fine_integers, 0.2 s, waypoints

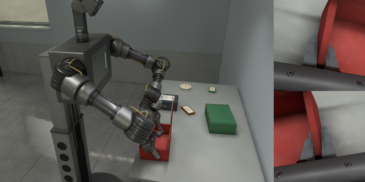R 459 -121 39, 50 0 -87, 3 -100 1, 9. L 455 115 32, 48 1 -88, 2 -100 0, 9. Base. Camera 566 -1096 935, -19 87 -46, 98 21 -2
45889,-12051,3889,30286,472,8132,882,45509,11462,3194,-30373,-325,-7785,902,0,0,0

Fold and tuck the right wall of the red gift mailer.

45957,-12106,3430,30360,323,8170,466,45579,11338,3127,-30299,-285,-8139,0,9,0,2
